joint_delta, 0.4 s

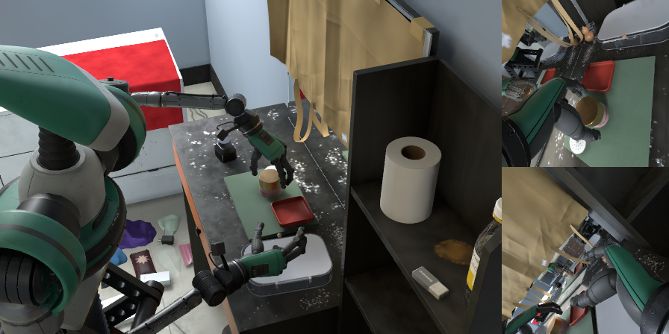R joints 5 1 -43 101 3 -8 86, 436 187 138, 17 98 1, 98 -17 0, 81, tips 15 -1 125, 24 95 126, 6 95 125, -10 41 66, -21 39 60. L joints -41 59 42 109 88 -54 -35, 378 467 66, 1 0 -100, -91 42 -1, 82, tips 15 2 124, 24 -95 126, 6 -96 125, -10 -41 66, -21 -39 60. Torso joints 239. Camera 560 -886 1181, -13 77 -62, 99 14 -4

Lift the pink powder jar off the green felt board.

Rt500500500i500500500m500500500r500500500l501500500 L497497501506487505521489t500493500i500504500m501505500r500500500l500501500
